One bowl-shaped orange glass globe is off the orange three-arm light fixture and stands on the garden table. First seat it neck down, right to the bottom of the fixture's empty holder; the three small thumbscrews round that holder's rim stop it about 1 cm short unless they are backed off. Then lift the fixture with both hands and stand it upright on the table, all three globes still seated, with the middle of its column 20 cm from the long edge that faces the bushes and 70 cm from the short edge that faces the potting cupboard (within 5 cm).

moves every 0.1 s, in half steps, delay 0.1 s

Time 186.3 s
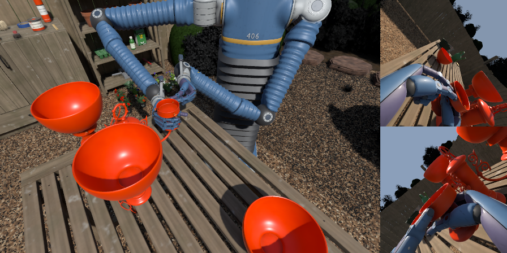C545 R480629385583500444444499417022t518510647i523551641m506543638r490555636e382574515 L477619401449496414418474550000t523473645i525450643m505469567r492471561e588673438

Rt503513500 Lt501513500i498491500
L501502502t501506500i498490500
Lt500499500i501489500
Lt500495500i504488502
Li504497501
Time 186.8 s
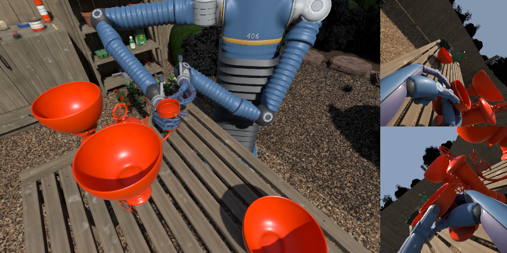C545 R480629385583500444444499417024t519507646i523551641m506543638r490555636e382574515 L476620401449497414417474550013t523481645i523436642m505469567r492471561e588673438

Li500504500
hold
Li498504499
Lt499500500i499502499
Li498504499
Li498504499
Rt504515501 Li498505499
hold
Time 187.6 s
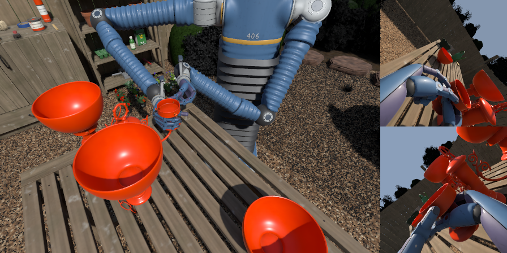C545 R480629385583500444444499417024t519507646i523551641m506543638r490555636e382574515 L477620401449497414417474550008t523478645i522439642m505469567r492471561e588673438

L503496501495500489500
L504496500487502470500i501502500
L506494499476502447500i502500500e521464431
L509492500465502426500i502497501
L509492500458500411500i501496501e539460427
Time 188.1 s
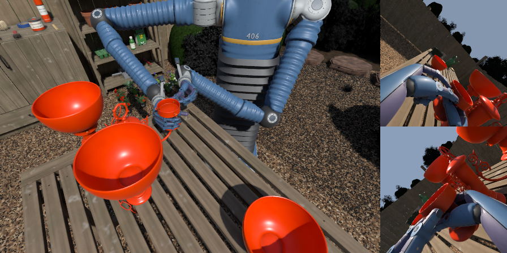C545 R480629385583500444444499417024t519507646i523551641m506543638r490555636e382575515 L477620401448502415415512552008t523478645i523441642m505469567r492471561e593667425

L509492500458500407500e547484459
L505492502459500409500i499496500e549486460
L505490502457500410500i499496500e555484457
L503490501456502408500i499499500
L503488501458502407500i500501500
